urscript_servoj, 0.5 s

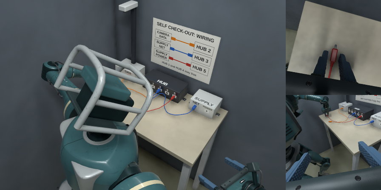R joints 21 61 8 117 -46 88 -49, 338 -226 1126, -3 92 -38, 100 6 5, 110. L joints 75 106 -96 109 -115 82 124, 230 619 875, -17 38 -91, 90 43 1, 25. Torso joints 379. Base. Camera -104 -486 1808, 39 67 -64, 87 -49 3
servoj([0.3669, 1.0587, 0.1417, 2.0355, -0.8049, 1.5293, -0.8561]) # right
rq_move(0) # right
servoj([1.3082, 1.8530, -1.6707, 1.8954, -2.0024, 1.4303, 2.1568]) # left
rq_move(197) # left
set_torso([0.379])
set_base([0.000, 0.000, 0.0000])

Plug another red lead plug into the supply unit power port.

servoj([0.3698, 1.0587, 0.1387, 2.0355, -0.8055, 1.5284, -0.8551]) # right
servoj([1.3066, 1.8506, -1.6732, 1.8936, -2.0034, 1.4274, 2.1590]) # left
rq_move(255) # left
set_base([0.000, 0.000, -0.0001])
